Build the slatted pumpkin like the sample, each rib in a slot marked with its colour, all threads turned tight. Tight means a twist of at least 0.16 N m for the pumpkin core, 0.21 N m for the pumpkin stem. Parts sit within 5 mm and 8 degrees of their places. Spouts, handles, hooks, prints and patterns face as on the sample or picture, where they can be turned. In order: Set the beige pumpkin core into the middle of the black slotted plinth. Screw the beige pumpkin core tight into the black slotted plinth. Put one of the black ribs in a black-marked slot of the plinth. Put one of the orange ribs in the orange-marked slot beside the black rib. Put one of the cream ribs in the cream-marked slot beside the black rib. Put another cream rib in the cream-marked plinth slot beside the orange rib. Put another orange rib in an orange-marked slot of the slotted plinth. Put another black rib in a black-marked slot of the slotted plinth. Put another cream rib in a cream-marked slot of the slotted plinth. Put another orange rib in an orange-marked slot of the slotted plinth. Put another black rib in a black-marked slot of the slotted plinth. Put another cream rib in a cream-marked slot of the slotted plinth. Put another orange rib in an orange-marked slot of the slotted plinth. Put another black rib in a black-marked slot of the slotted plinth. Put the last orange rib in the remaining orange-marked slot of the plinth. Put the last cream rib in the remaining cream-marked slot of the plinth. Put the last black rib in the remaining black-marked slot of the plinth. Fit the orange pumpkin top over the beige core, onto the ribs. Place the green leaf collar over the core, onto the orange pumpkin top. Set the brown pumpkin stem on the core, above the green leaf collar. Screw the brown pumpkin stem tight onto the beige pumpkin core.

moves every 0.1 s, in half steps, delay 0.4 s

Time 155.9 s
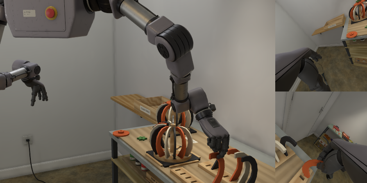C512 R572623549501600498559498419002t514539624i521556625m505555625r489540561l473538556e527519518 L368608694500600500471500404096t515512623i526395624m505394625r484394622l460398603e342562592

R481474615500486500500
R488478619498486500500r500501499l500501498
R499484616498486498500
R509488619500486498500
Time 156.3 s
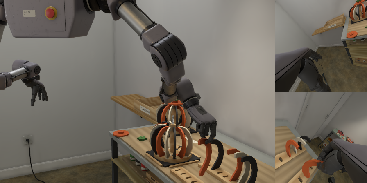C512 R564616569502600498569497427002t514539624i521556625m505555625r488541558l473538554e523527520 L368608694500600500471500404096t515512623i526395624m505394625r484394622l460398603e342562592

R517492616500488498500r500501499l500501499
R525496616500488498500
R529500615500486498500
R533506611500486498500
